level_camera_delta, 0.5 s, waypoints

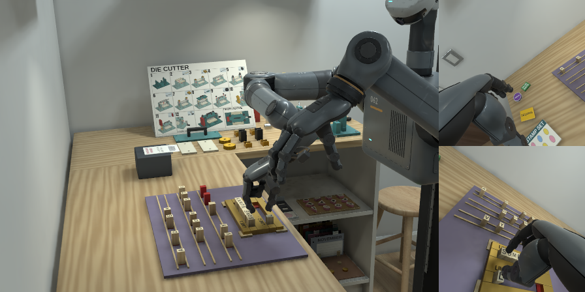R 81 557 1226, 0 100 -1, -100 0 7, 12, tips 16 27 123, 25 66 125, 6 44 74, -13 40 66. L 142 338 901, 0 100 0, 97 0 26, 96, tips 17 13 122, 29 -106 123, 6 -107 125, -18 -107 121. Camera 1449, -1 31 95, 100 4 0

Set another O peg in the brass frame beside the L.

R350508450500502500501t500500500i500500500m500500500r500500500 L499501500500500500500
